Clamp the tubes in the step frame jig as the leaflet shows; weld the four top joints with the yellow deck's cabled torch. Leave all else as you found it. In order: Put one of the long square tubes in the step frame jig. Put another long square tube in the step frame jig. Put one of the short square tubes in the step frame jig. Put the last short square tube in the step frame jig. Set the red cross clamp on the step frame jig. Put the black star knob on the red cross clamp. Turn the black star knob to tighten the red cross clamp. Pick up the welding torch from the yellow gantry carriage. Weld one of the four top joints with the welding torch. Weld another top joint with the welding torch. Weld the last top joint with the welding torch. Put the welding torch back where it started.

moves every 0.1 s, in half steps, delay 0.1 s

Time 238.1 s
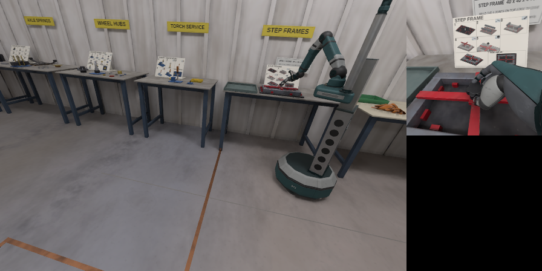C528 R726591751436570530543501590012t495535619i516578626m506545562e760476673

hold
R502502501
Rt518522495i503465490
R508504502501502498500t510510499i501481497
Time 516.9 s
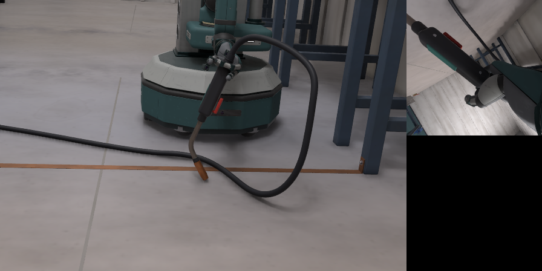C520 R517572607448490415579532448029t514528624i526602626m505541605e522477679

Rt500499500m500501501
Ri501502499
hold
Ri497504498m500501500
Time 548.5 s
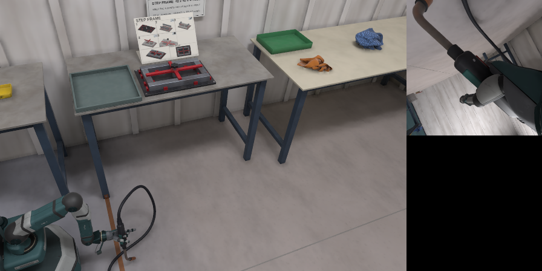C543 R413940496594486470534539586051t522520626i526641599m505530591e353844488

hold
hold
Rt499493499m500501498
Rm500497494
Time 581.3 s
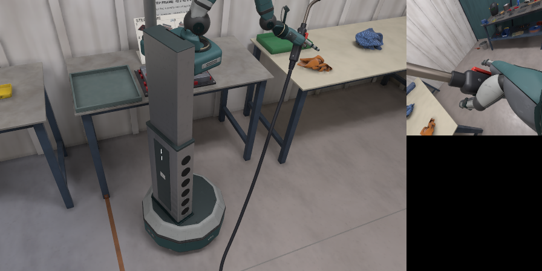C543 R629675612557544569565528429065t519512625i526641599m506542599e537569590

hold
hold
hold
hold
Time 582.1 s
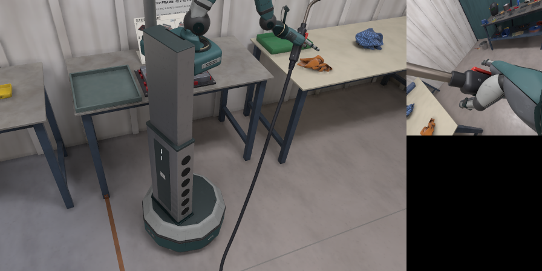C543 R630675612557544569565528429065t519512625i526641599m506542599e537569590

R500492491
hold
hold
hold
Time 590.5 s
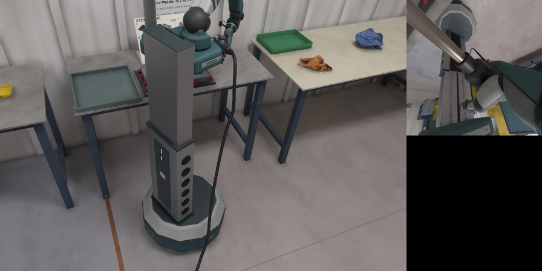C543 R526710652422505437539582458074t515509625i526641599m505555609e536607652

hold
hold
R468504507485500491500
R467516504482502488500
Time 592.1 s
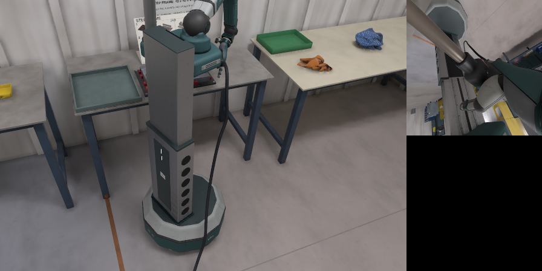C543 R521731649419509442547570446074t516509625i526641599m505555609e535622658

hold
R482494508
hold
hold
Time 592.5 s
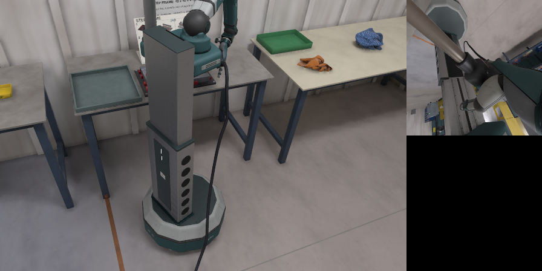C543 R521731649419509442547570446074t516509625i526641599m505555609e535623658

hold
hold
hold
hold
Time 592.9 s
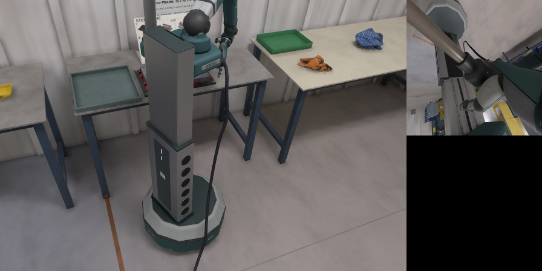C543 R521731649419509442547570446074t516509625i526641599m505555609e535623658

hold
hold
R476506504489498494500
R470518502489496496500
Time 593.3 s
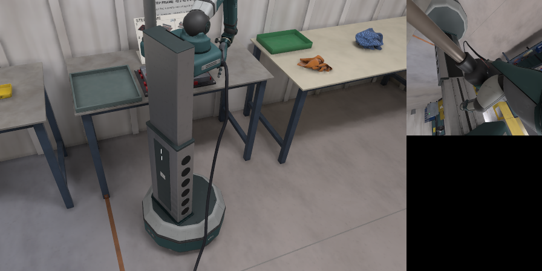C543 R520732648419509442547570446074t516509625i526641599m505555609e535623658

R470522502489496496500
R476518504
R480518504
R483516505490500493500
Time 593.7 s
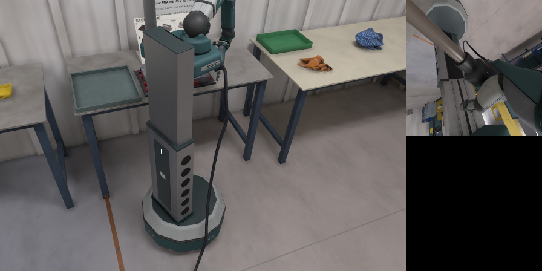C543 R519737648421509440548570447074t516509625i526641599m505555609e534628660

R484508507
hold
hold
hold
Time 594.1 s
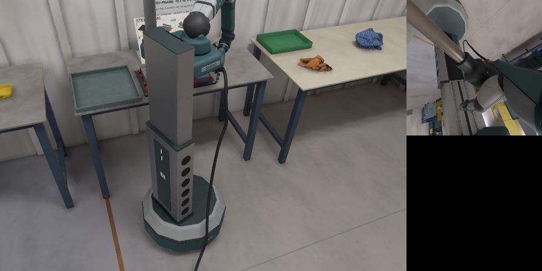C543 R519739648421509440548570447074t516509625i526641599m505555609e534629660

hold
hold
R482498510
R481502513
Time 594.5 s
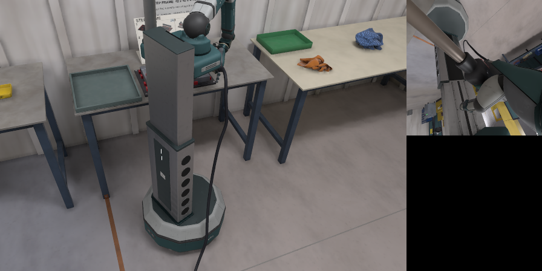C543 R519739648421509440548571448074t516509625i526641599m505555609e534630660

hold
hold
hold
hold
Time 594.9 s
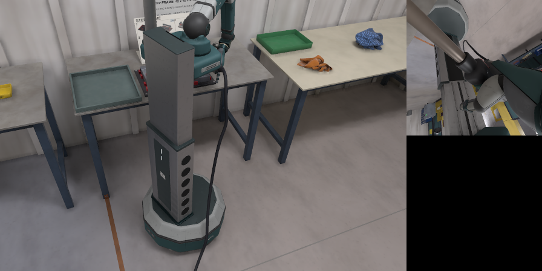C543 R519740648421509440548570448074t516509625i526641599m505555609e534630660

hold
hold
hold
hold
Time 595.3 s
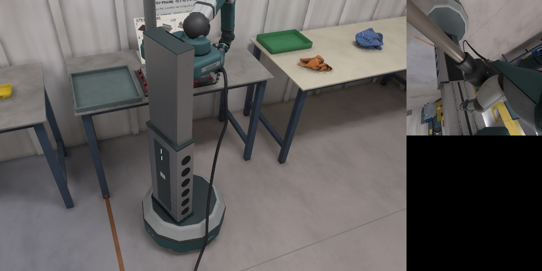C543 R519740648421509440548570448074t516509625i526641599m505555609e534630660

hold
hold
hold
hold
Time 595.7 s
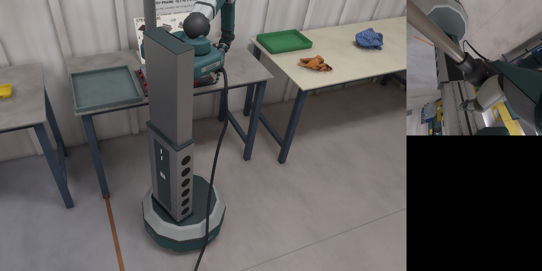C543 R519740648421509440548570448074t516509625i526641599m505555609e534630660

Ri499497503
Ri498498503m500492496
Ri498498503m500494497
Ri499498503
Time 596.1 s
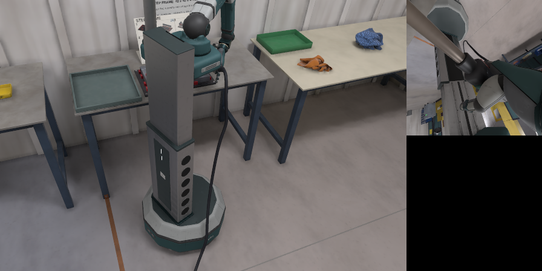C543 R519740648421509440548571448074t516509625i525640602m503555609e534630660

Ri499495505m502493496
Rt501502501i499495505
R484496507490500493500t501502500i499495504
Ri499495505m499494497
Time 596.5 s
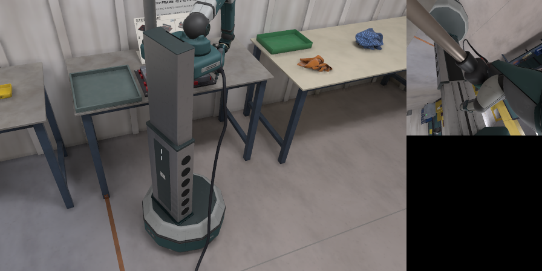C543 R519740648421509440548571448074t514507625i524634607m506557610e534630660

R484494507
hold
hold
hold
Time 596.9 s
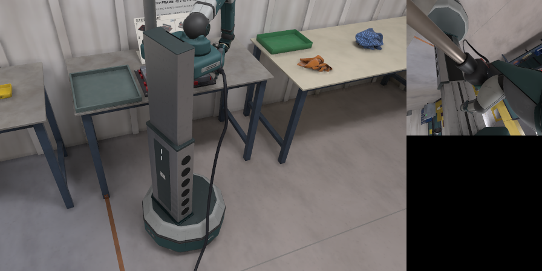C543 R519740648421509440548570448072t514508624i523631609m506559611e533630660

hold
hold
hold
hold
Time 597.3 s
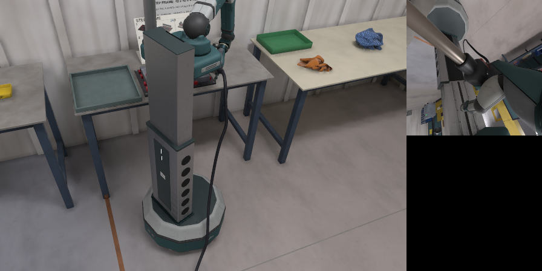C543 R519740648421509440548570448073t514508624i523631609m506559611e534630660

hold
hold
hold
hold
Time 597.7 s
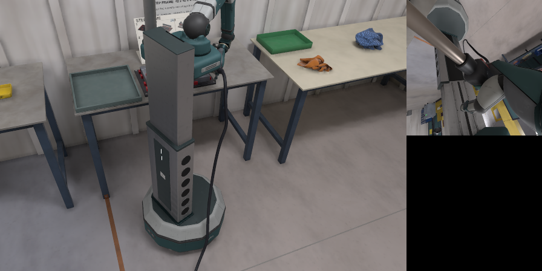C543 R519740648421509440548570448073t514508624i523631609m506559611e534630660

hold
hold
hold
hold
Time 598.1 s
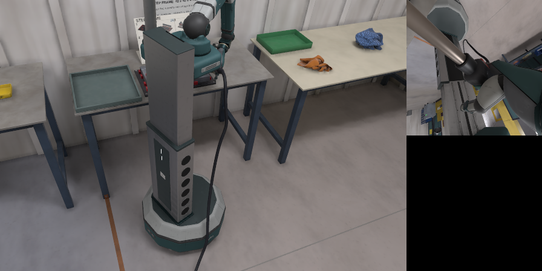C543 R519740648421509440548570448073t514508624i523631609m506559611e534630660

hold
hold
hold
hold
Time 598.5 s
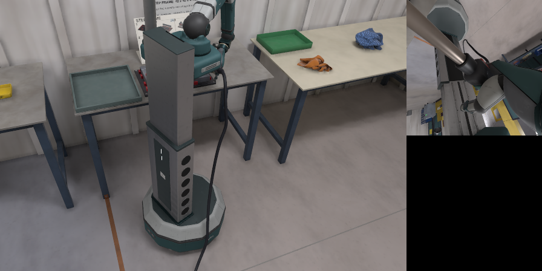C543 R519740648421509440548570448073t514508624i523631609m506559611e534630660

hold
R480480500
R480466494
R478458490
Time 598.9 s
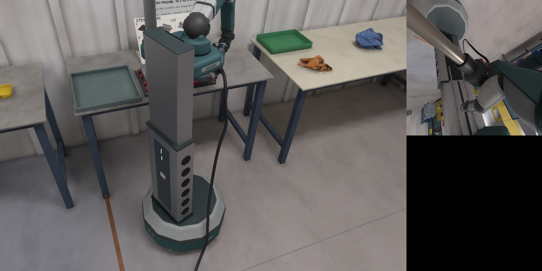C543 R518737647421509440548571448073t514508624i523631609m506559611e533627659

R479460492
R481472497490500493500
hold
R484494507
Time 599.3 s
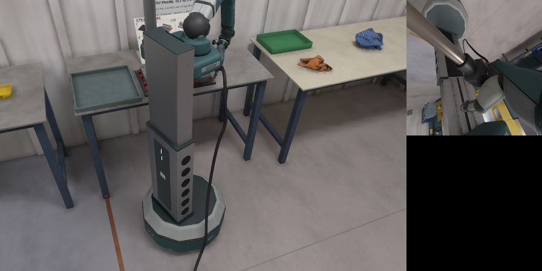C543 R517732645421509440548571448073t514508624i523631609m506559611e533622658

hold
hold
hold
hold
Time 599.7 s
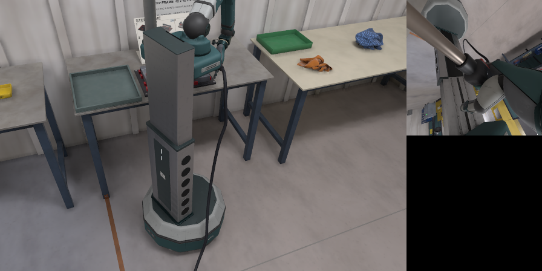C543 R517732645421509440548571448073t514508624i523631609m506560611e533622658

hold
hold
Ri501496504
Ri501496503m499495498
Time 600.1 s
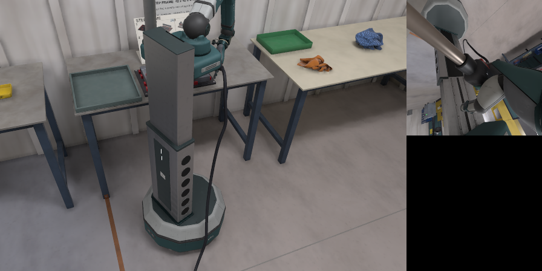C543 R517732645421509440548571448073t514508624i523631610m506560611e533622658

hold
Ri501501499m499494497
Rt502501500i501505496
Rt501501500m498489495
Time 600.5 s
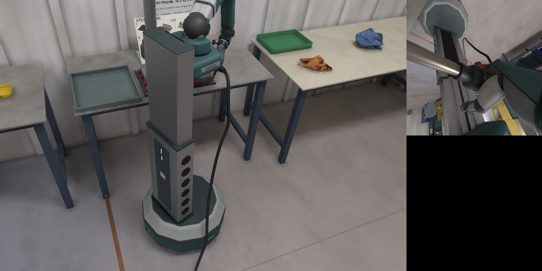C543 R517732645420509440547571447074t512507624i524627613m507565613e533622658

hold
hold
hold
hold
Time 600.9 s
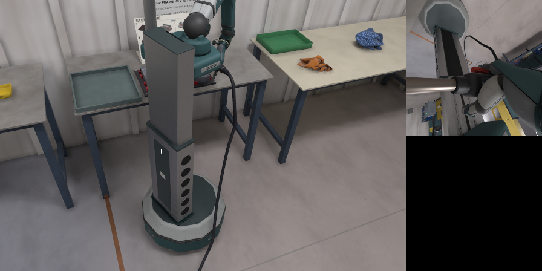C543 R518732645420508440547571447076t510506623i524629611m506565613e533623658

hold
hold
hold
hold
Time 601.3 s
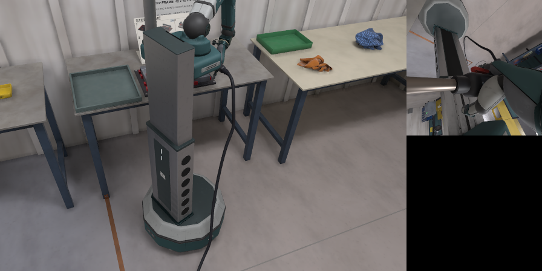C543 R518732644420508440547571447077t510506623i524629611m506565613e533623658

hold
hold
hold
hold
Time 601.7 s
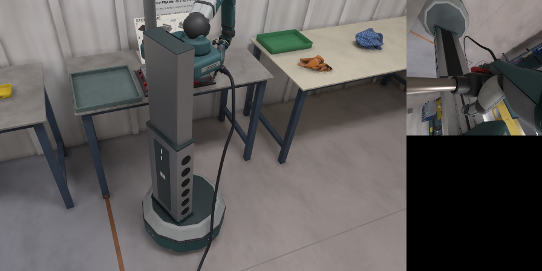C543 R518732644420508440547571447077t510506623i524629611m506565613e534623658

hold
hold
hold
hold
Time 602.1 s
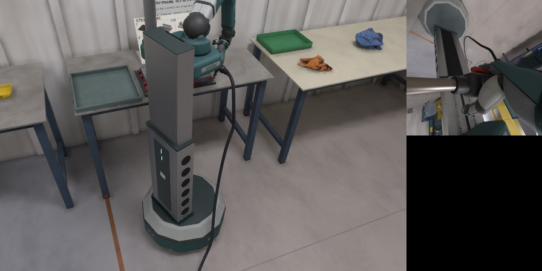C543 R518732644420508440547571447077t510506623i524629611m506565613e533623658

Ri500501500
Ri500499501
hold
Rt503502500
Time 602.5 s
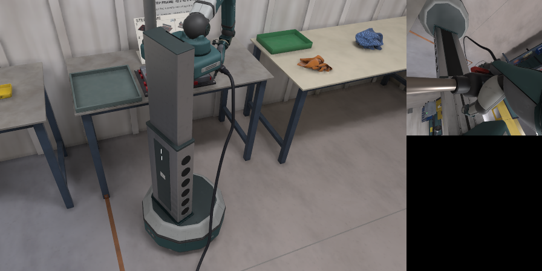C543 R518732644420508440547571447076t510506623i524629612m506565613e534623658

Rm499493498
Rt503501501i501499501m499493497
hold
hold
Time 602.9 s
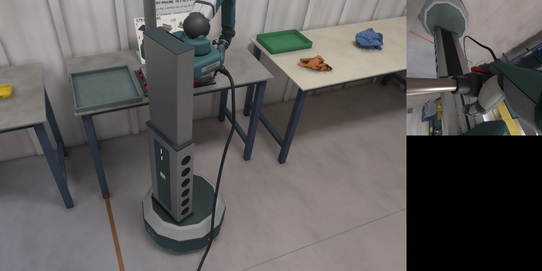C543 R518732645420508440547571447077t508505623i525628612m507566614e533623658

hold
hold
hold
hold
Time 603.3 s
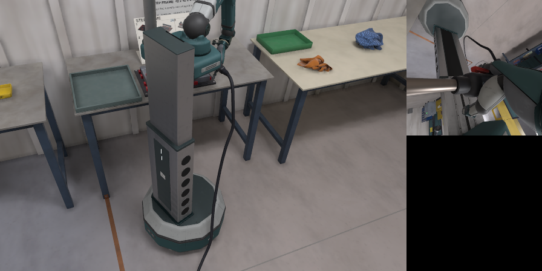C543 R518732645420508440547571447078t508504623i525628612m507566614e533623658

Ri501504497
Rt503502501i502503498
Ri503503498
Ri503503498m498495498
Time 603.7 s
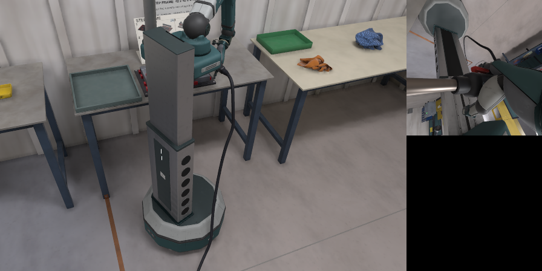C543 R518732645420508440547571447080t507504623i528631610m507566614e533623658

Rt505502501
Ri500503497
Rt504502501i499504496
hold
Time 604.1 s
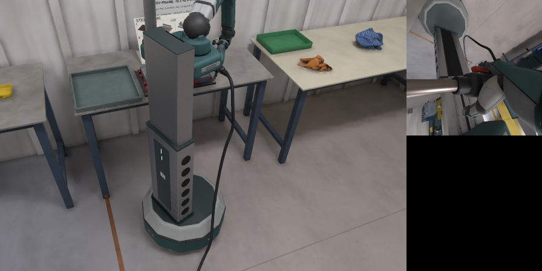C543 R518732645420508440547571447083t506504623i529635606m508569614e533623658

hold
hold
hold
hold
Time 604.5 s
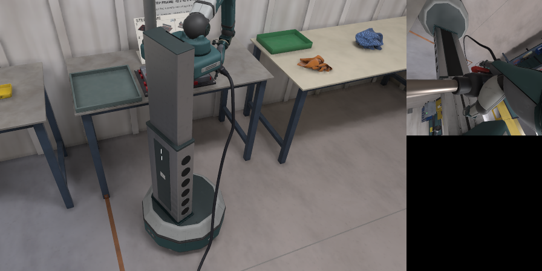C543 R518732645420508440547571447084t506504623i528636605m508569614e533623658

Ri500506494
hold
hold
Rt509519501m497493502
